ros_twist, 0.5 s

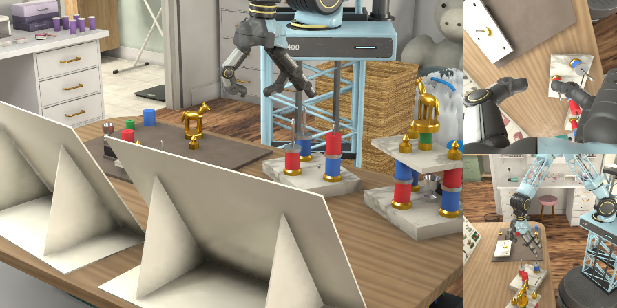R 677 -128 197, 2 -9 -100, -42 90 -9, 41, tips 0 -34 158, 30 124 158, 0 30 160, -30 124 157. Camera 2351 1 659, -94 -10 -34, -10 99 -2

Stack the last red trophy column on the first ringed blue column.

twist: {linear: {x: -0.101, y: -0.201, z: -0.052}, angular: {x: 0.06, y: 0.01, z: 0.00}}
gripper: {position: 0.041}
thumb: {thumb_x: 0.000, thumb_y: 0.000, thumb_z: 0.000}
index: {index_x: 0.000, index_y: 0.000, index_z: 0.000}
middle: {middle_x: 0.000, middle_y: 0.000, middle_z: 0.000}
ring: {ring_x: 0.000, ring_y: 0.000, ring_z: 0.000}
